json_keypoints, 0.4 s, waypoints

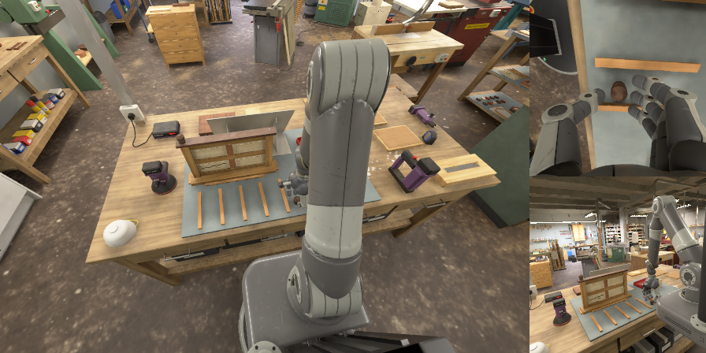R 442 -94 61, 0 0 -100, 100 2 0, 43, tips 0 -34 176, 30 32 178, 0 32 178, -30 31 178. Base. Head -11 53. Camera 13 142 846, 59 -11 -80, -19 -98 0
{"arm": {"points": [441.1, -93.9, 180.9, 410.2, -94.6, 60.8, 472.9, -93.6, 61.0], "thumb": [0.0, -34.0, 175.5], "index": [30.3, 31.7, 177.7], "middle": [0.0, 32.1, 178.1], "ring": [-30.3, 31.4, 177.7]}, "base": [0.0, 0.0, 0.000], "head": [-0.190, 0.930]}

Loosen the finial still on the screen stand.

{"arm": {"points": [439.4, -29.4, 315.6, 408.5, -15.4, 195.6, 470.1, -43.4, 195.6], "thumb": [0.0, -37.0, 175.5], "index": [30.3, 34.7, 177.7], "middle": [0.0, 34.1, 178.1], "ring": [-30.3, 34.4, 177.7]}}
